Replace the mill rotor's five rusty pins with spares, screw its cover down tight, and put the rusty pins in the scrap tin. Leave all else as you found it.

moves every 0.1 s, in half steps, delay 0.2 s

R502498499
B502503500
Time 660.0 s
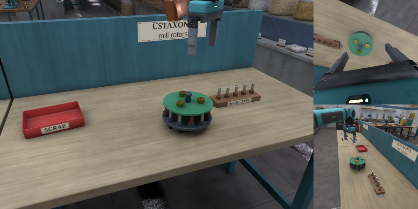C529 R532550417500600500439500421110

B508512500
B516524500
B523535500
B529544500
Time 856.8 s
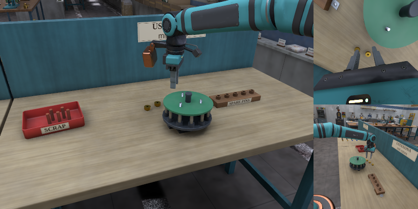C529 R517599466500600499473499404037

R489570535501466502500
R496552513500482500500
R497534504
R500520500
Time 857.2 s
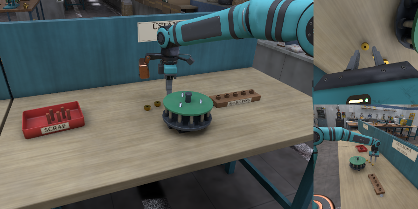C529 R513614480500600500507500400037

R499510498
hold
hold
hold
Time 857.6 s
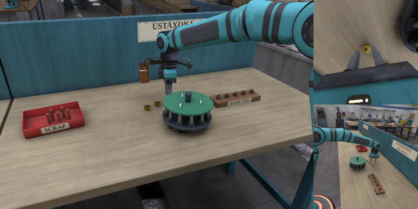C529 R512618481500600500508500400037

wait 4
R500496496
hold
hold
R501512497
R501526497
R501534497
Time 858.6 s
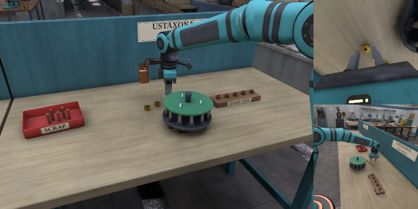C529 R512618481500600500508500400037

R501530497
R499520498
R499510498501500502463
hold
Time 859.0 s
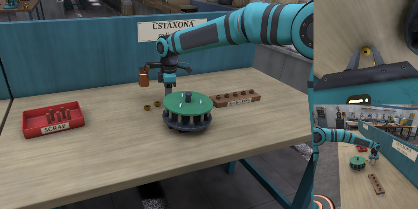C529 R512623480500600500508500400037

hold
hold
R501496497502496499500
R502470495502482499500
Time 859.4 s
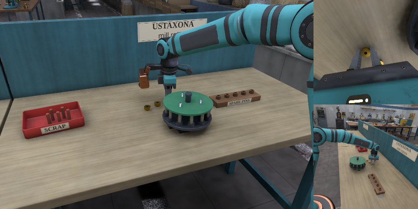C529 R512624481500600500508500400026

R503434492500460500500
R512386478500430500500
R523352461500402500500
R539344431500382500500
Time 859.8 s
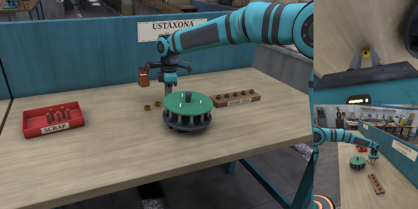C529 R512619480500600500519500402026

R556352402500370500500
R571378374499366498500
R583404355499364498500
R590436342499366498500
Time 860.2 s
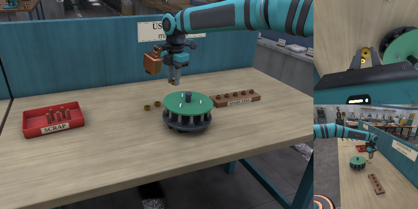C529 R517599472499600501566501424026

R593464339499368498500
R582504356499378498500
R567538383499394498500
R543558425499422498500
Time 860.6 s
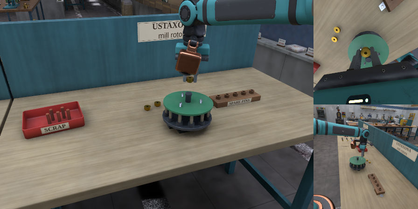C529 R532587447499600501600501495026

R524558459499448498500
R510540484
hold
R503506496500496500500
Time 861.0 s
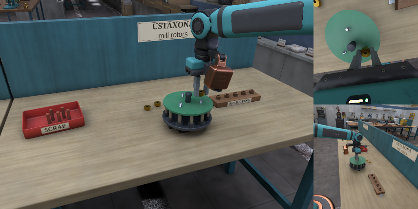C529 R538595435500600500593500536026

hold
hold
hold
R501498497
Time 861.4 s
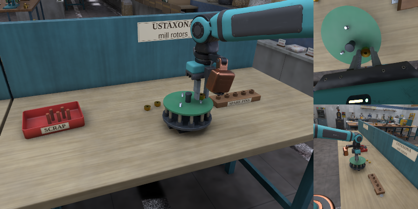C529 R539596435500600500592500539026

R501500497
R501504497
R501510497
R501514497
R501518497
hold
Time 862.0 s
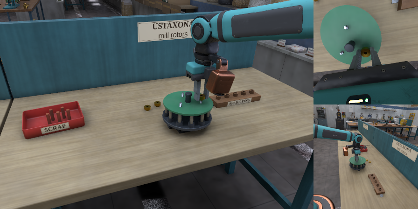C529 R539597435500600500592500539026

hold
hold
R499502498498544501500
R499502498498590501500
